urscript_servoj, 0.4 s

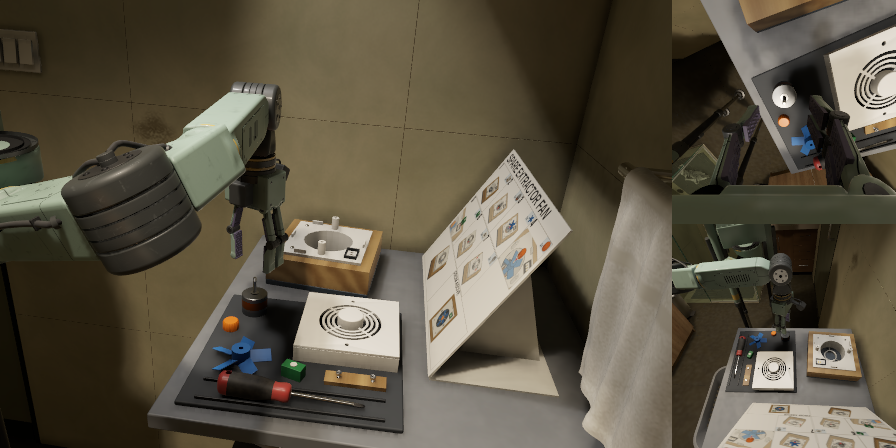R joints 57 107 -73 126 -66 93 24, 580 62 119, 0 0 -100, 75 -67 0, 62. Torso joints 580. Base. Camera 496 -749 522, 24 89 -39, 97 -23 7
servoj([1.0035, 1.8724, -1.2785, 2.2049, -1.1571, 1.6179, 0.4147])
rq_move(123)
set_torso([0.580])
set_base([0.000, 0.000, 0.0000])

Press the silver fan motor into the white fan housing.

servoj([1.0005, 1.8588, -1.3111, 2.2176, -1.1864, 1.5987, 0.4188])
set_base([0.000, 0.000, 0.0001])
